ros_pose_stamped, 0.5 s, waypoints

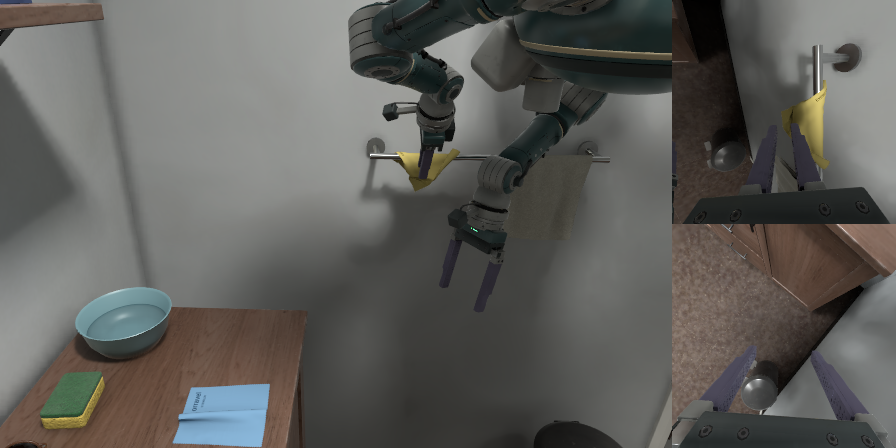R 181 4 943, 5 21 -98, 98 -21 1, 80. L 369 -100 1116, 38 -38 -84, 60 -60 54, 19. Camera -214 692 1442, 66 -62 -43, -68 -73 1
right_pose: {position: {x: 0.1806, y: 0.0040, z: 0.9433}, orientation: {x: -0.772, y: -0.627, z: -0.088, w: 0.066}}
right_gripper: {position: 0.0800}
left_pose: {position: {x: 0.3692, y: -0.0995, z: 1.1158}, orientation: {x: 0.888, y: 0.366, z: 0.107, w: 0.257}}
left_gripper: {position: 0.0192}

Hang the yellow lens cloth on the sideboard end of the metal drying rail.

right_pose: {position: {x: 0.1805, y: 0.0040, z: 0.9433}, orientation: {x: -0.772, y: -0.627, z: -0.088, w: 0.066}}
left_pose: {position: {x: 0.3152, y: -0.0454, z: 1.1356}, orientation: {x: 0.904, y: 0.373, z: 0.081, w: 0.193}}
left_gripper: {position: 0.0592}
